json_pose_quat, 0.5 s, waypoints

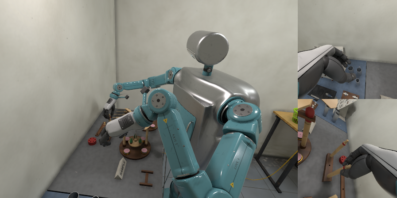R 437 -409 162, 0 0 -100, 80 60 0, 10, tips 15 32 125, 21 58 126, 4 57 126. L 460 131 428, 11 -46 -88, -97 -24 0, 31, tips 15 -23 125, 22 -69 125, 4 -70 125. Base. Camera 500 549 784, -31 -84 -44, -95 31 7
{"right": {"position": [0.437, -0.409, 0.162], "rotation": [0.000, 0.445, 0.896, 0.000], "gripper": 0.010, "thumb": [0.015, 0.032, 0.125], "index": [0.021, 0.058, 0.126], "middle": [0.004, 0.057, 0.126]}, "left": {"position": [0.460, 0.131, 0.428], "rotation": [0.150, 0.765, -0.597, 0.190], "gripper": 0.031, "thumb": [0.015, -0.023, 0.125], "index": [0.022, -0.069, 0.125], "middle": [0.004, -0.070, 0.125]}, "base": [0.000, 0.000, 0.000]}

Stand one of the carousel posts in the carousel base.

{"right": {"position": [0.436, -0.409, 0.184], "gripper": 0.000, "thumb": [0.015, 0.041, 0.122], "index": [0.021, 0.054, 0.124], "middle": [0.004, 0.054, 0.124]}, "left": {"gripper": 0.032, "index": [0.022, -0.070, 0.125]}}
